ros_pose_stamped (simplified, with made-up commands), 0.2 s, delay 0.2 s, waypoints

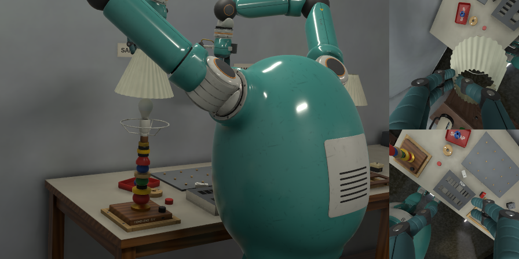R 370 -153 391, 0 0 -100, 54 -84 0, 59, tips 0 -39 146, 12 38 147, -12 38 147. L 399 162 496, 31 13 -94, -88 -34 -34, 0, tips 0 9 146, 12 -6 147, -12 -7 147. Base. Camera -885 1181 601, 70 -69 -19, -69 -72 7
right_pose: {position: {x: 0.3702, y: -0.1526, z: 0.3907}, orientation: {x: -0.959, y: -0.283, z: -0.001, w: 0.000}}
right_gripper: {position: 0.0594}
right_thumb: {thumb_x: 0.0000, thumb_y: -0.0387, thumb_z: 0.1457}
right_index: {index_x: 0.0115, index_y: 0.0380, index_z: 0.1468}
right_middle: {middle_x: -0.0115, middle_y: 0.0378, middle_z: 0.1466}
left_pose: {position: {x: 0.3994, y: 0.1621, z: 0.4961}, orientation: {x: -0.814, y: 0.555, z: -0.095, w: 0.145}}
left_gripper: {position: 0.0000}
left_thumb: {thumb_x: 0.0000, thumb_y: 0.0086, thumb_z: 0.1456}
left_index: {index_x: 0.0115, index_y: -0.0058, index_z: 0.1466}
left_middle: {middle_x: -0.0115, middle_y: -0.0066, middle_z: 0.1466}
base: {forward: 0.0000, left: 0.0000, turn_left: 0.000}

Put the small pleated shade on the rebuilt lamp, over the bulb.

right_pose: {position: {x: 0.3699, y: -0.1519, z: 0.3918}, orientation: {x: -0.959, y: -0.283, z: -0.002, w: 0.000}}
right_gripper: {position: 0.0598}
right_thumb: {thumb_x: 0.0000, thumb_y: -0.0392, thumb_z: 0.1454}
right_index: {index_x: 0.0115, index_y: 0.0383, index_z: 0.1468}
right_middle: {middle_x: -0.0115, middle_y: 0.0381, middle_z: 0.1466}
left_pose: {position: {x: 0.3993, y: 0.1611, z: 0.4348}, orientation: {x: -0.822, y: 0.544, z: -0.093, w: 0.143}}
left_thumb: {thumb_x: 0.0000, thumb_y: 0.0022, thumb_z: 0.1430}
left_index: {index_x: 0.0115, index_y: 0.0007, index_z: 0.1437}
left_middle: {middle_x: -0.0115, middle_y: -0.0019, middle_z: 0.1445}
base: {forward: 0.0002, left: 0.0000, turn_left: 0.000}
